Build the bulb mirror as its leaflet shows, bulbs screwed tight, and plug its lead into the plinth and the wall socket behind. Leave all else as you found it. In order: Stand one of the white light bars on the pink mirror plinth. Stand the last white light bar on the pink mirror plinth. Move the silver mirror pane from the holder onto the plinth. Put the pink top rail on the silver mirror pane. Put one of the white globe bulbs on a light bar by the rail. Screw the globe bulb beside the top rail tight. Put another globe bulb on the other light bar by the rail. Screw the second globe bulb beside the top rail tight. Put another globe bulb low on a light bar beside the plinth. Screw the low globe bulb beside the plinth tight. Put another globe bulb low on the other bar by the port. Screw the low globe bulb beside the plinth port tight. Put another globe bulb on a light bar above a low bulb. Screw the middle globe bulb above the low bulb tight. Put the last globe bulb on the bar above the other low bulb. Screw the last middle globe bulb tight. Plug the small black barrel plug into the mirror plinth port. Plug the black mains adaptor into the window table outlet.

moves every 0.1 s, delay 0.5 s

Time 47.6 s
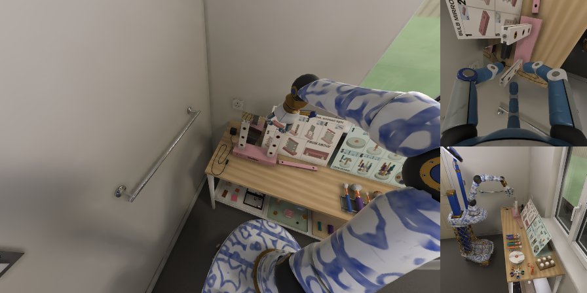C550 R565608377507591541439536429040t500472646i524514647m476514647e571537270 E522550

R500501502
hold
hold
B501501500
B506505500
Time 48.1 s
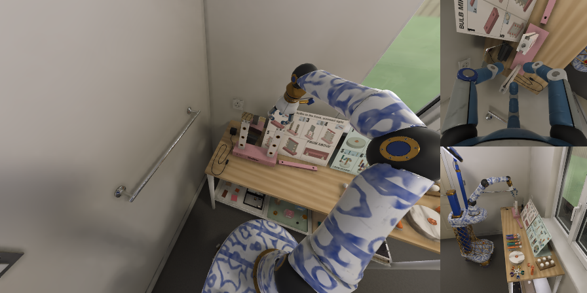C550 R570611390507594534453533418040t500472646i524514647m476514647e578549288 E522550

B514511500
B521518500
B528524500
B532528500
B536531501
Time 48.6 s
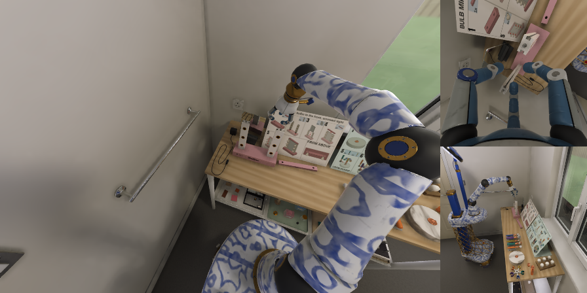C550 R570611390506594535453534418040t500472646i524514647m476514647e578549288 E522550

B538532501
B539533500
B537531500
B532528501
B528524500
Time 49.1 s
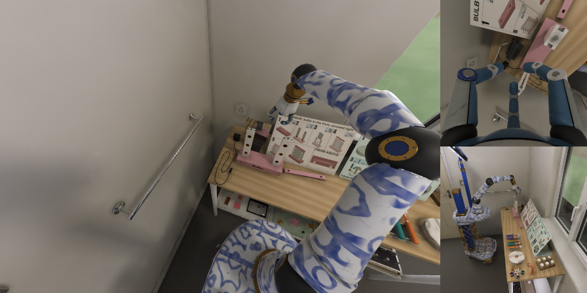C550 R570611390506594535453534418040t500472646i524514647m476514647e579549286 E522550

B521517500
B513511500
B506505500
hold
hold
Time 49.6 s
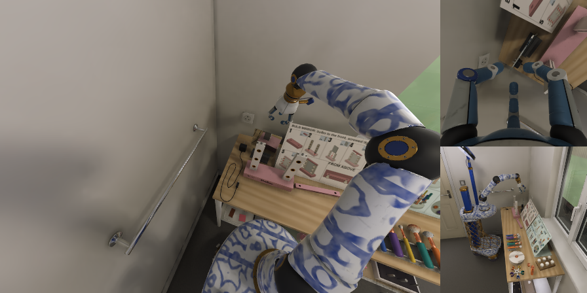C550 R570611390506594535453533418040t500472646i524514647m476514647e579549286 E522550

hold
hold
hold
hold
R500501500500506502500
